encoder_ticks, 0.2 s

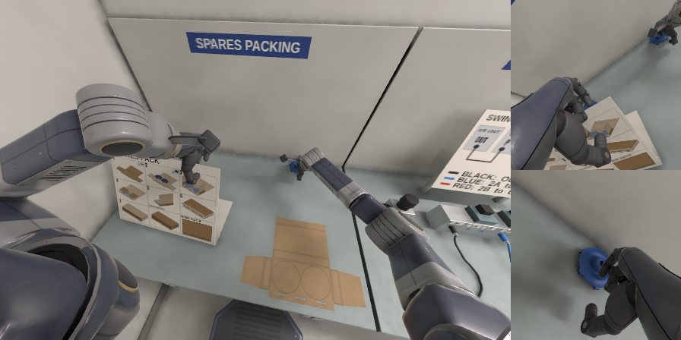R joints 14 58 -69 49 29 -53 42, 684 -105 26, 0 0 -100, 100 -2 0, 29, tips 16 17 107, 16 77 108, 6 44 74, -10 40 66, -22 39 60. L joints 63 96 -55 130 83 -98 64, 377 195 334, 0 0 -100, -100 0 0, 29, tips 16 -17 107, 16 -77 108, 6 -44 75, -10 -40 66, -22 -39 60. Torso joints 649. Base. Camera 111 14 658, 66 11 -75, 16 -99 0
2206,2713,1261,2607,2383,1441,2521,29,16,17,107,16,77,108,6,44,74,-10,40,66,-22,39,60,2769,3138,1424,3525,2991,929,2779,29,16,-17,107,16,-77,108,6,-44,75,-10,-40,66,-22,-39,60,649,0,0,2048

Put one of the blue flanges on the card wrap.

2173,2740,1280,2543,2411,1458,2490,29,16,17,107,16,77,108,6,44,74,-10,40,66,-21,40,60,2769,3138,1424,3525,2991,929,2779,29,16,-17,107,16,-77,107,6,-44,75,-10,-40,66,-21,-39,59,649,0,0,2048
